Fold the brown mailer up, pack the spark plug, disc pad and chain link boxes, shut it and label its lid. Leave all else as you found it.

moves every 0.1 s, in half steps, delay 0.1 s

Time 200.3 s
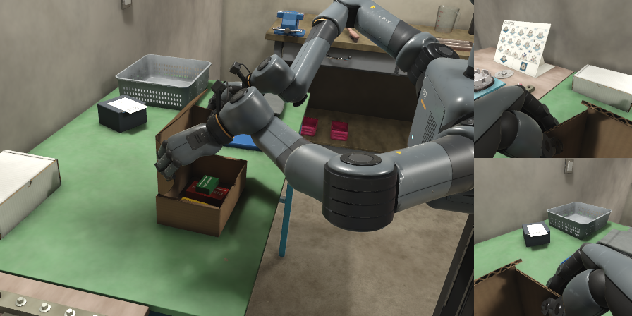C529 R490625530444582486475500597000t518538623i524553624m506551624r488546619e579558577 L471626470462582544576500565000t517457623i524443625m506444623r487444619e544582383

hold
Rt502523490i499484493m500495497r500499499
R496504494500500500500t502521491i499486494 L501502508t503478490i499515494m500505498
R493500483500504500500t501518493i499488495m500496498 L507498517500494500500t502481492i499513495m500504499r500499501
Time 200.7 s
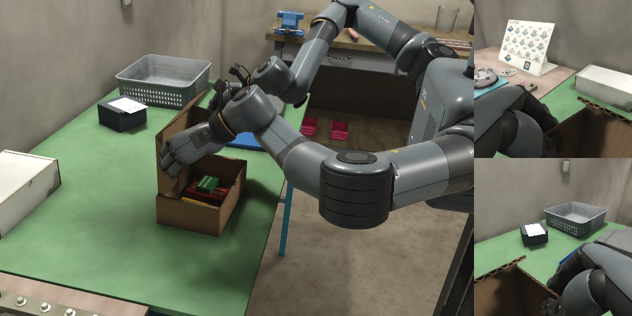C529 R490625530444582486475500597000t518538623i524553624m506551624r488546619e578558577 L471626470462582543575500566000t517457623i524443625m506444623r487445619e544582383

R492498471502508502500t501515494i499489495m500497498r500501501 L516496525502484504500t502484493i499512495m500503499
R501506464503510508500t501514495i499489496m500498499r500502501e467558492 L526502528503484508500t501486494i499512496
R517518463503510514500t500512496i499489496e471626516 L535514521505488514500t501487495i499512496m500501499
R532530474505506520500t498512496m500500501e486650523 L541526509507494521500t500488495i499512496
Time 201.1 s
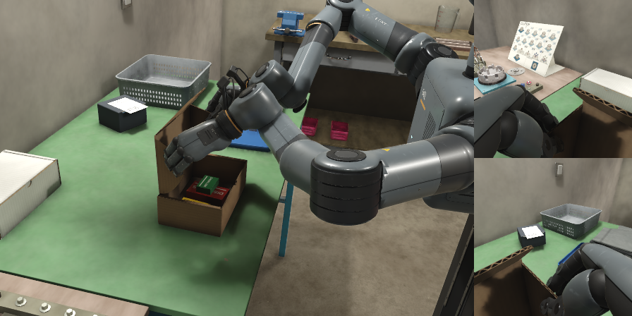C529 R490625525439579492483497599000t520538623i524555625m506550623r487547620e572571576 L475626473452579540567503574000t519457623i525440625m506445624r487444620e541585387

R539540481506500525500t497511496e501644514 L544536501506500523500e509542487
R539550481508498525500t497510496i499488495m500501500e514632507 L542546495506502525500t499489496m500500501e513566481
R537560483508496525500e520622499 L539556493508504525500m500499501e521582481
R533566486508496523500t497509497m500498498e528610498 L531564492506504523500t498489496e527588482
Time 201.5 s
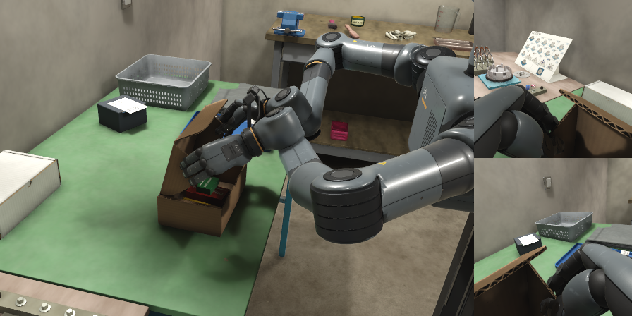C529 R498631522425566498488489599000t519537623i524556625m506551624r487547620e575600578 L484632472437565542563511577000t519458623i525440626m506444624r487444620e544597383

R527566492507496519500i499488496m500498499e530594494 L525564492505502518500t499490496i499512496m500502499e531580486
R514544495503496510500e522556496 L514544497503502510500e521550493
R502520496 Le508520499
hold
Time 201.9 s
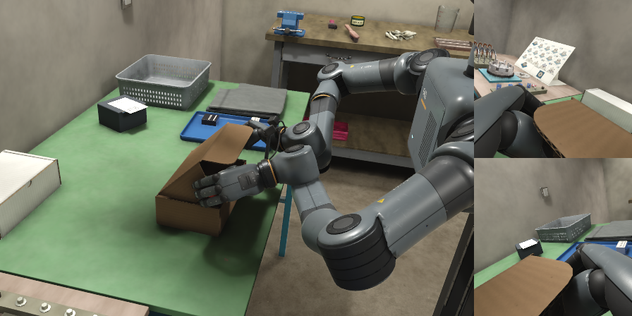C529 R503640521417556499489485598000t517537623i524556625m506550623r487547620e579612578 L489641470430556545562516577000t517458623i525440625m506445624r487444620e548608382

hold
hold
R494502506t499507498i499491497
R493500512502494498500t500503499i500497499m500499500e513502511 L498504502e504510500
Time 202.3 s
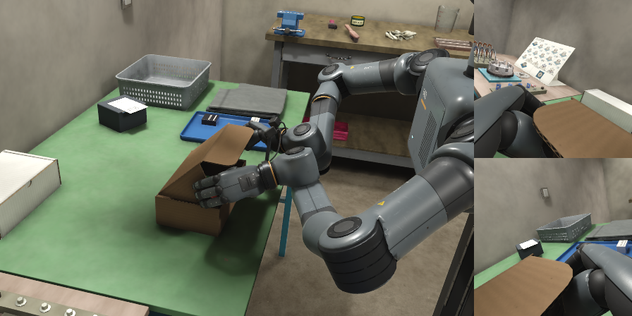C529 R503640521417556499489485598000t517536623i524555625m506550623r487547620e579613578 L489641470430555545562516577000t517458623i525440625m506445624r487444620e549609381

R493500508t500499500i500501500m500501500 Le508518499
Ri500502500m500502500r500502500 Lm500501499
R500500498t500499500i500503500m500503500r500503500 Le506514500
R508500497t500498500i500503500m500503500r500504500e510516501
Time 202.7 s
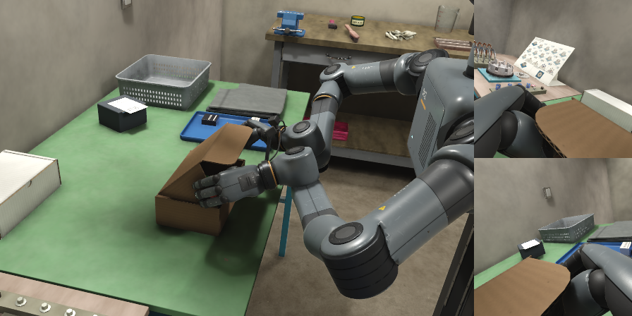C529 R503640522417556498486484598003t517535624i524557625m506551623r487549620e581613579 L488641471430555546562516577000t517459623i525441625m506445623r487444620e550612381

R529496492t500494500i501508500m500508501r499508500e522536498 L498506500498500498500e508518501
R549492489500498498500t500489500i501512499m500511500r499516501e530544500 L498504500t499489496i499512496m500500501e510520501
R552484496501492490500t500485500i501514499m500516501r498519501e537530513 Le508518499
R544478507501486482500t500483500i501515500m500518501r498520501e544512525
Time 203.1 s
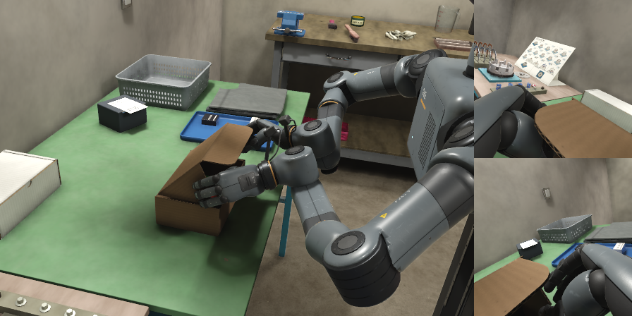C529 R510639521419558496484484597020t517527624i525566625m506560623r486560620e585619579 L488641471430555545562516577000t517459623i525441625m506445623r487444620e552615381

R527474520502480478500t500482500i502516500m500520501r498519501e550502534 Le508514501
R512474527504476474500t500486500i501514500m500515501r499514501e552494536 Le510520501
R506474530504476472500t500492500m500512500r499512500e545476537 L498504498e510518501
R502472532504476472500 Le510516501
